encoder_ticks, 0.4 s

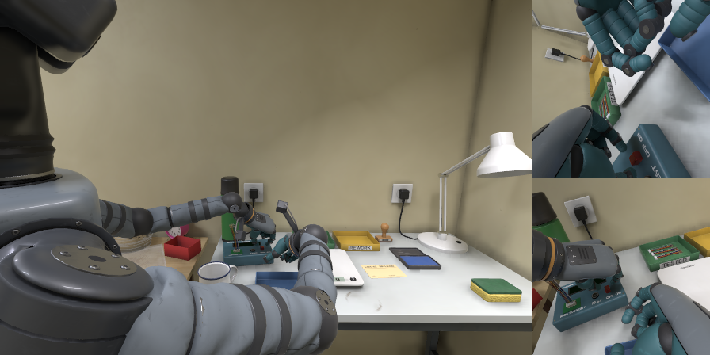R joints 61 8 -57 54 -96 47 -159, 557 114 93, -30 68 -67, 94 35 -6, 14, tips 17 26 107, 17 68 108, 6 43 74, -10 40 66, -21 39 60. L joints 56 31 -48 71 34 -57 -14, 638 225 68, 29 41 -87, -82 57 0, 11, tips 15 -28 124, 16 -65 126, 6 -43 74, -10 -40 66, -21 -39 59. Torso joints 641. Camera 54 -381 471, 69 70 -20, 71 -70 0
2740,2136,1400,2663,958,2585,242,14,17,26,107,17,68,108,6,43,74,-10,40,66,-21,39,60,2683,2405,1496,2857,2436,1399,1889,11,15,-28,124,16,-65,126,6,-43,74,-10,-40,66,-21,-39,59,641

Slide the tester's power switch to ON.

2740,2136,1400,2663,958,2585,242,15,17,26,107,17,68,108,6,43,74,-10,40,65,-21,39,60,2671,2400,1494,2846,2427,1417,1891,4,15,-32,123,16,-61,124,6,-43,73,-10,-40,65,-21,-39,59,641
